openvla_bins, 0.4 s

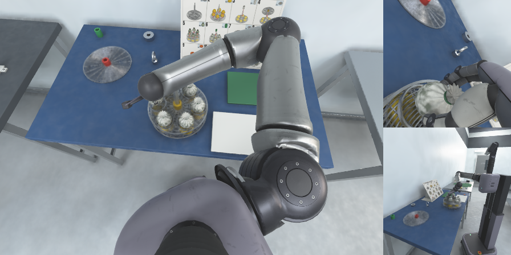R -135 -116 610, 0 39 92, -26 -89 38, 41, tips 13 10 104, 20 64 106, 5 64 105, -8 36 47. Base. Head -24 67. Camera 644, 0 -39 -92

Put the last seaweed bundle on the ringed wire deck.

129 128 128 128 128 128 82 128 128 128 128 128 128 128 128 128 128 128 128 128 128 128 128 128
